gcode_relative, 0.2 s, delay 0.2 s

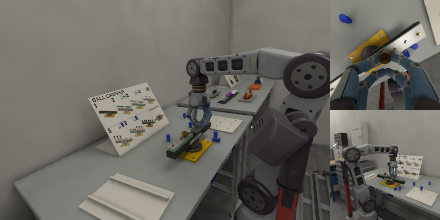R 585 -75 112, -1 0 -100, -54 -84 0, 19, tips 17 -17 146, 18 18 147, -18 6 143, -18 -4 142. Base. Camera 254 590 424, 59 -75 -30, -80 -60 -8

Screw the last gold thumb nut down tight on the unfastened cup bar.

G91 G1 X0.2 Y0.0 Z0.5 A0.0 B0.0 C0.9 S22.0
M100 (middle) 0.0 1.4 0.6
